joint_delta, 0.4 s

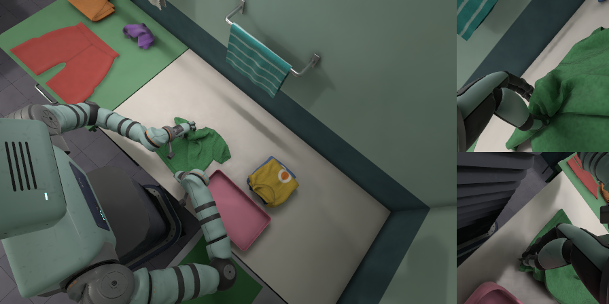R joints 60 39 -70 111 93 -77 -5, 350 -29 25, 6 -20 -98, -27 94 -21, 0, tips 12 34 105, 18 41 105, 3 40 106. L joints 23 33 -43 120 13 -97 95, 471 156 34, 31 5 -95, -94 -16 -31, 37, tips 13 -14 104, 18 -64 106, 3 -64 105. Torso joints 226. Base. Camera 323 -230 1037, 24 22 -95, 85 -52 10

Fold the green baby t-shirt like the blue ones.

Rt507538476i496476485m502485491 L505505506507522493491499t500500500i500501500m500500500 B500500500
